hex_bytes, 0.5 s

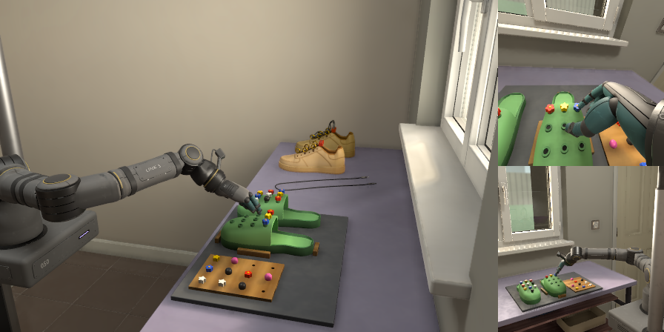R 3 487 1050, 43 80 42, 69 0 -72, 22, tips 12 15 105, 12 63 105, 6 37 62. Base. Camera 617, 0 33 94, 100 1 0

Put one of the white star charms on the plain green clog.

29C8F05F45BC7ABB41BAA800800800800800800800800800800800800
